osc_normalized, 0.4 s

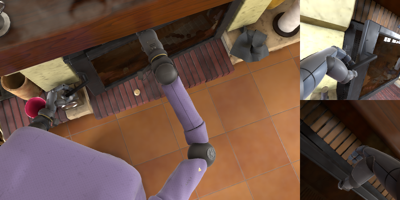R 722 -14 617, 49 42 -76, 54 54 65, 66, tips 17 -1 106, 26 81 107, 7 81 107. L 463 197 440, 67 -51 -53, -71 -65 -27, 7, tips 18 -25 105, 26 -48 106, 7 -48 106. Camera 299 -204 1615, 21 7 -98, 36 -93 1

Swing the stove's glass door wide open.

[-0.001, 0.004, 0.030, -0.357, -0.182, 0.050, -0.59, 0.000, 0.000, 0.000, 0.000, 0.000, 0.000, 0.000, 0.000, 0.000, -0.147, -0.189, 0.001, -0.002, 0.005, -0.044, 1.00, 0.002, -0.007, -0.008, 0.000, 0.000, 0.000, 0.000, 0.000, 0.000]
